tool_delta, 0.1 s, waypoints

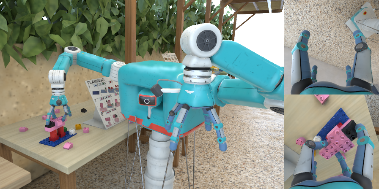R -411 381 1014, -2 100 -3, -92 0 39, 30, tips 0 -22 122, 76 0 121, 0 21 123, -76 0 121. L 121 209 459, 0 100 0, -70 0 72, 126, tips 0 73 123, 73 0 123, 0 -73 123, -73 0 123. Base. Camera 482, 0 24 97, 100 -1 0

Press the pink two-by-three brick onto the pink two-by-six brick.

R501500499500500500503t500498500i500500500m500502500r499500500 L500500500500500500500 B500500500
